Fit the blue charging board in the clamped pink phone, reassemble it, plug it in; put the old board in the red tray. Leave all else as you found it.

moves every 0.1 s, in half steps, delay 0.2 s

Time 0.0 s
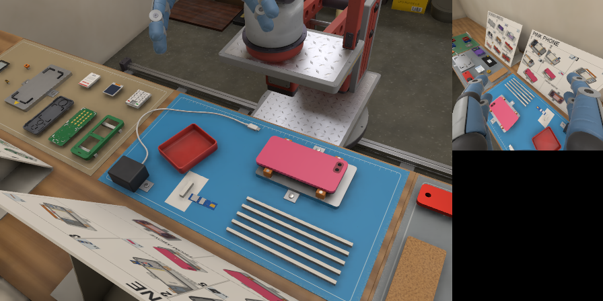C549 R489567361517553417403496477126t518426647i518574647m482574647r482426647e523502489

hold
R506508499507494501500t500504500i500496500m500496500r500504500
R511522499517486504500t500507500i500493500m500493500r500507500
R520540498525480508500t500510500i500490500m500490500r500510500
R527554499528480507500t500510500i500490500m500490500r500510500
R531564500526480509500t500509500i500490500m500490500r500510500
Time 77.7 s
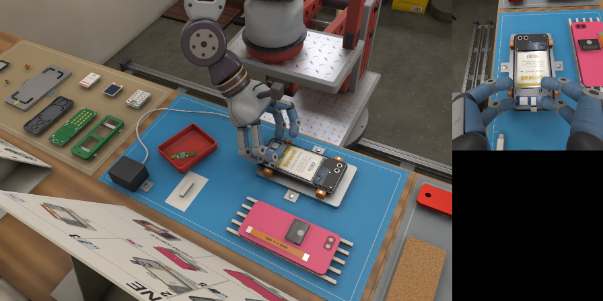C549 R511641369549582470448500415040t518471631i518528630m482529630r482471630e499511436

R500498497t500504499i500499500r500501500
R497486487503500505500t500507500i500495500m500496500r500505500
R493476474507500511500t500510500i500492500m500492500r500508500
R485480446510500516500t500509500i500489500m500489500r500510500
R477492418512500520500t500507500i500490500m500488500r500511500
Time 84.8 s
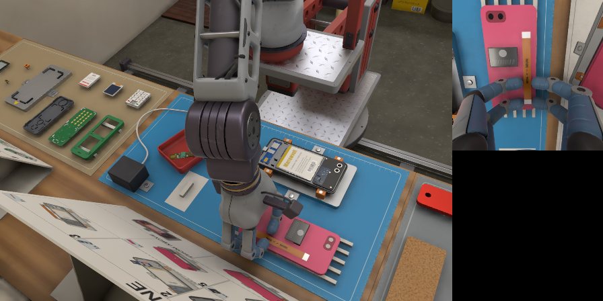C549 R498647326512599492449499414012t518486631i518514630m482514630r482486630e503530406

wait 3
R500500500t500505499i500497500m500497500r500503500
Rt500506499i500495500m500495500r500505500
Rt500505500
Rt500504500i500495500m500495500r500505500
R500500500i500495501m500500499r500500499
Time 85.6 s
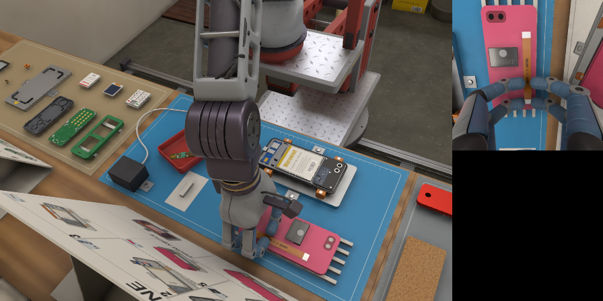C549 R498646326512599492449499414006t518490630i518512630m482512631r482488631e503530407

Rt500503500i500495500m500500499r500500499
Rt500499499i500499499m500497498r500503498
R500500500t500501498i500497497m500494498r500506498
R500496500t500500499i500499498m500495499r500505499
Rt500503498i500496497m500493497r500507497
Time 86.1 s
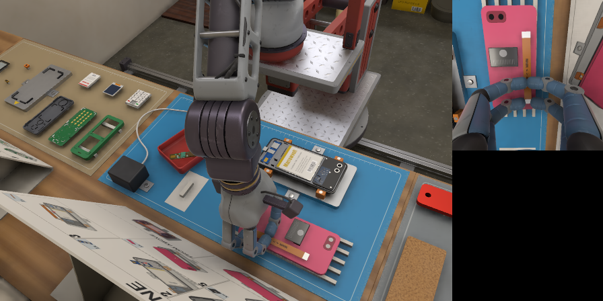C549 R498646326512599492449499414000t518493631i518506631m482512630r482489630e503530407

R500494500t500501500i500499499m500495498r500504498
R500494500
R500490500
R500490500
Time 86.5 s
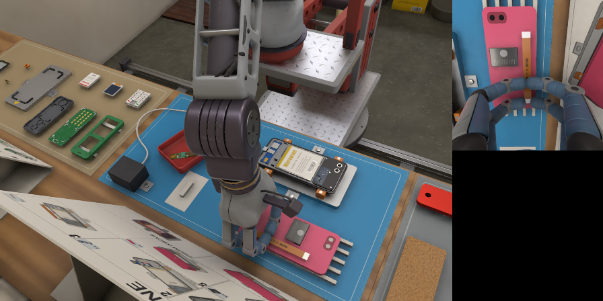C549 R498646326512599492449499414000t518493630i518506629m482511631r482489631e503529407

R500490500
hold
R500498500
hold
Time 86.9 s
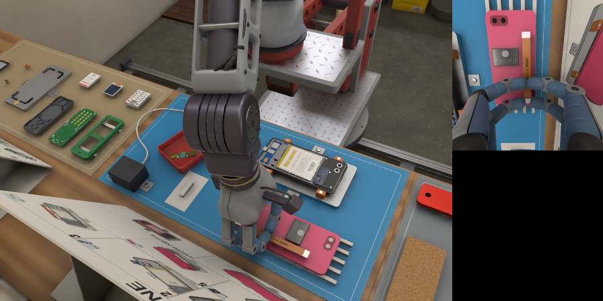C549 R498644326512599492449499414000t518493630i518506630m482511631r482489631e503529408

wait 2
R502484510
R507470524
R515474551
R523490579
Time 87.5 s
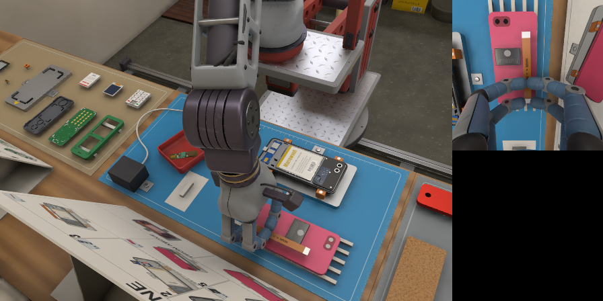C549 R498641328512599492449499414000t518493630i518506630m482511631r482489631e504528409

R528498598500502500500
R528500604
R528500601503502500500
R527500590
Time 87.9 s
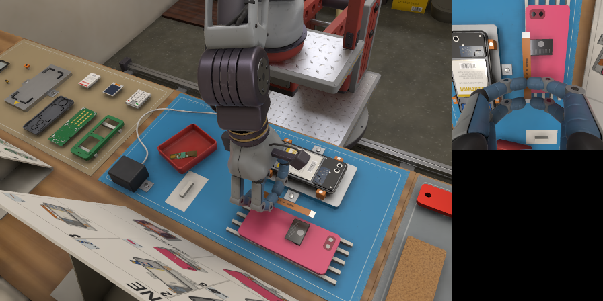C549 R503639344512599492448499414000t518493630i518506630m482511631r482489631e506519420

R519508565
R511516540
R504514517
R502506504
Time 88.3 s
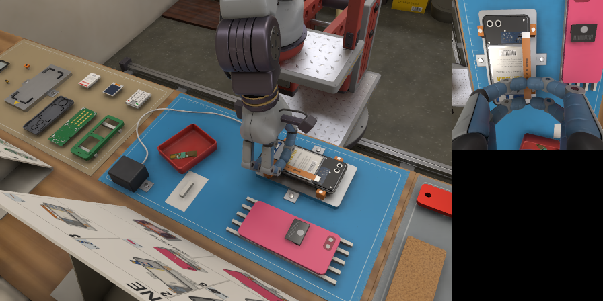C549 R507640360512599492448499415000t518493630i518506630m482511631r482489631e509512431

hold
hold
hold
R500504500502500501500
R500506500502498504500
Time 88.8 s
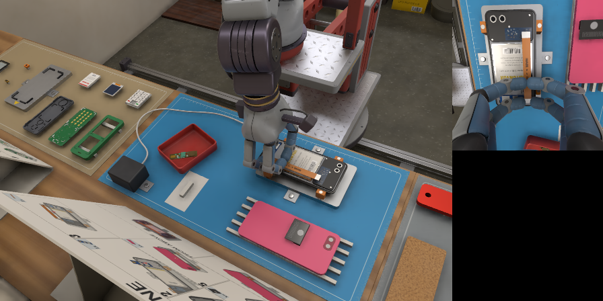C549 R508642362512599493448500415000t518493630i518506630m482511631r482489631e509512431

R500508500505498507500
R500506500507500511500
R501508498512500517500
R503506497512500520500
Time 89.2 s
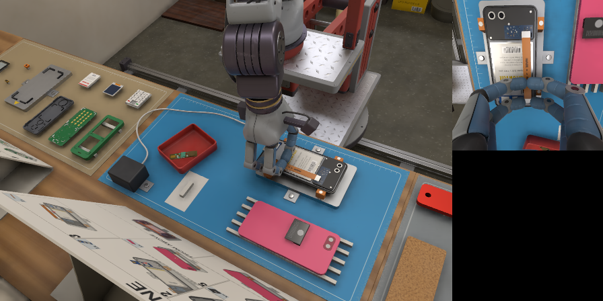C549 R507643362509600495449500414000t518493630i518506630m482511631r482489631e510513430

R501506498509500515500
R500500500498500499500i500498499m500494497r500506497
Rt500503499i500495498m500491495r500509495
Rt500504498i500494497m500490494r500510494
